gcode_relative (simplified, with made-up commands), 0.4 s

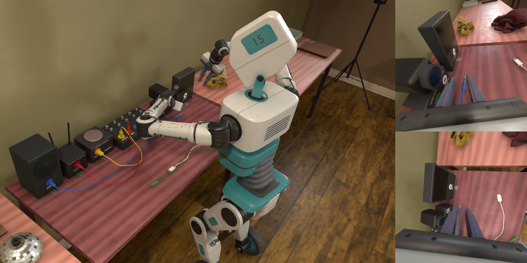R 517 -146 251, 36 2 -93, -92 -17 -36, 26. L 582 -31 86, 37 -68 -63, -90 -43 -6, 35. Base. Camera -583 1074 1180, 52 -59 -61, -68 -72 11

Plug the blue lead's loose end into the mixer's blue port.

T1 G91 G1 X-0.6 Y-2.1 Z0.3 A-0.2 B0.2 C0.1 S26.3
T2 G91 G1 X3.4 Y-9.6 Z-17.7 A-2.0 B2.1 C0.7 S34.5
